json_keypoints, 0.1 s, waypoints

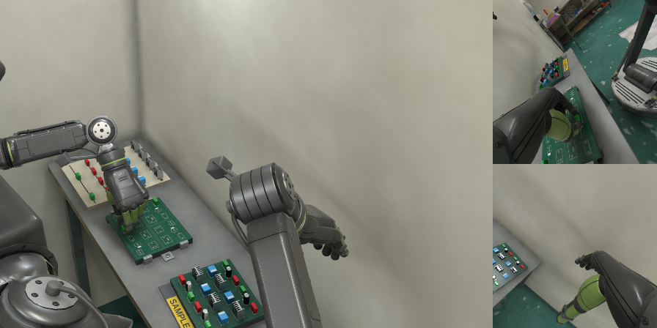R 410 -269 309, 0 0 -100, 100 0 0, 96, tips 15 -12 123, 21 106 124, 4 106 125, -13 107 122, -28 104 102. L 411 227 30, 0 -1 -100, 9 100 -1, 1, tips 15 -36 124, 16 -59 125, 7 -45 64, -10 -43 57, -22 -42 51. Base. Camera -88 -646 940, 57 57 -59, 73 -68 6
{"right": {"points": [409.7, -269.4, 429.3, 351.6, -269.3, 309.4, 467.6, -269.2, 309.3], "thumb": [15.0, -12.0, 123.1], "index": [21.1, 105.6, 124.2], "middle": [4.0, 106.3, 125.3], "ring": [-12.5, 106.7, 121.6], "little": [-28.1, 104.4, 102.2]}, "left": {"points": [410.5, 228.9, 149.8, 411.9, 237.7, 29.7, 410.0, 216.7, 30.0], "thumb": [15.4, -35.7, 123.5], "index": [15.8, -58.8, 124.6], "middle": [6.6, -44.7, 63.6], "ring": [-9.9, -43.0, 56.6], "little": [-22.0, -41.9, 51.2]}, "base": [0.0, 0.0, 0.000]}

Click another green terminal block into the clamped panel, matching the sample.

{"left": {"points": [408.4, 228.4, 133.8, 409.1, 237.3, 13.7, 407.2, 216.9, 13.9], "thumb": [21.2, -72.6, 103.8], "index": [23.5, -23.6, 104.1], "middle": [6.6, -44.7, 62.5], "ring": [-9.9, -43.0, 55.5], "little": [-21.6, -41.9, 51.2]}, "base": [-0.1, 0.4, 0.000]}
